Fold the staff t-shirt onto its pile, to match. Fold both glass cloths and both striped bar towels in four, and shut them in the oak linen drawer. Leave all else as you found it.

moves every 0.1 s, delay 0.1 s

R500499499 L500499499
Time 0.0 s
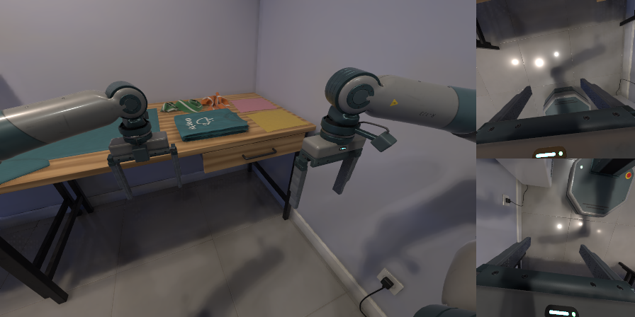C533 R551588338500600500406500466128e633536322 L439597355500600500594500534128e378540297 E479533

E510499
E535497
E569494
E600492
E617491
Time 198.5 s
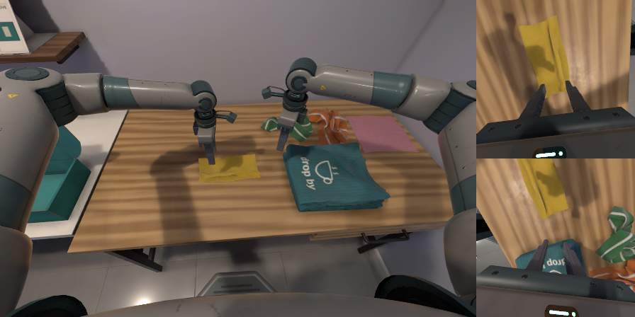C552 R538630368499600500541500591039e614561330 L471643367501600498496498400048e395552332 E497552

R467497498500504500500 L450477504500511500497
R466499497500504500500 L451480503500511500500
R464499497500504500500 L453484502500511500496
R463499497500503500500 L455487501501511500500e470492480
R462499497501503500500 L456490500501511500500
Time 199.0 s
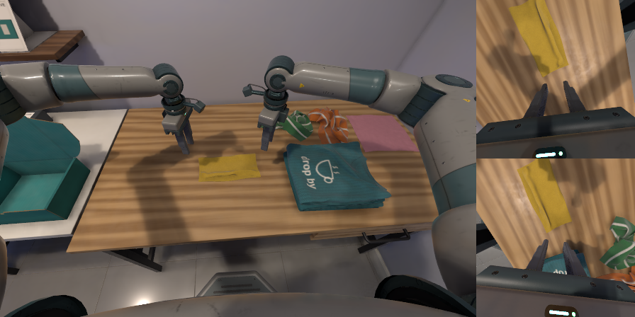C552 R524629367499600500547500588039e601561336 L450633369501600499479499402041e378547322 E497552

R461499496501503500500 L458494498501510501500
R460500496500503500500 L460498497501509502500
R458499497500503500500 L461499497501509503500
R456499497500503501500 L461498497501508503500
R455500497501503501500 L462499495502508503500
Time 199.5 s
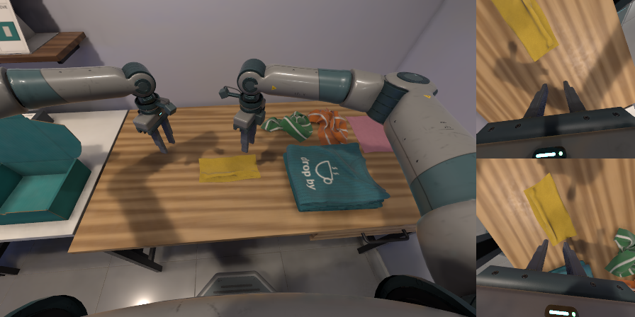C552 R506631367500600500551500586039e585563341 L431633369499600500464500407041e367548314 E497552

R454500497501503501500 L463499495502507503500e483496483
R452500496501503500500 L465499494502507504500
R450500496500503500500 L466499494501507504500
R449500497500503500500 L467498493501508503500
R448501497 L467499492501508503500
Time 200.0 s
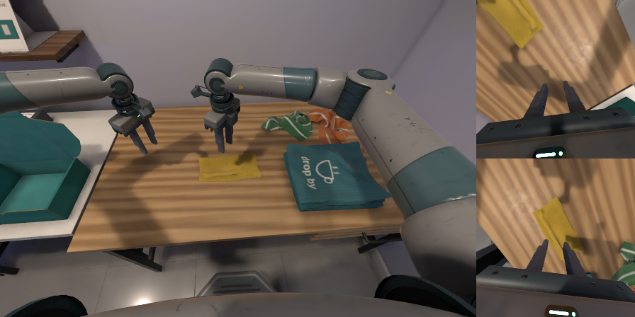C552 R484630366500600500555500584039e564563345 L415632367495600503454501411041e359545305 E497552

R446502497501502501500 L468499491502508503500
R445502496501503501500 L470499491502507503500
R446501496501503501500 L473499491502507503500
R450501497501503501500 L476499491501506503500
R460501498 L482499492501505503500
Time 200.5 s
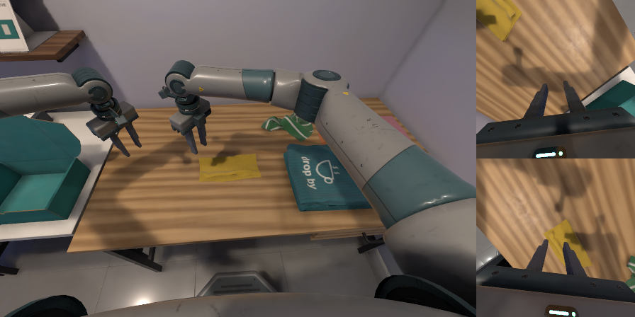C552 R460631365500600500558500581039e541563343 L401632364491599507444501417041e352546296 E497552

R472500498 L488498493501504502500
R485499498
R495499499
hold
R501499499500501500500 L501499499
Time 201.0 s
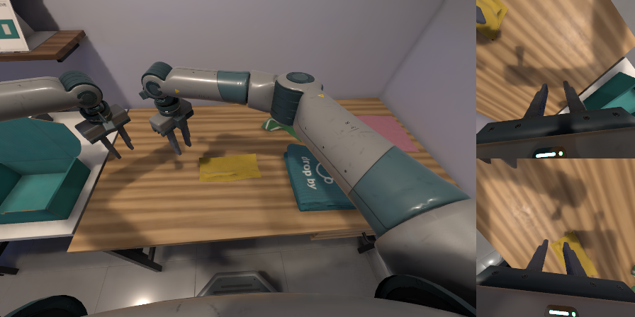C552 R450631365499600500559500581039e533563342 L397632362490599508440500420041e350546293 E497552

R501499499
R501499498500500500500
hold
hold
L502498499
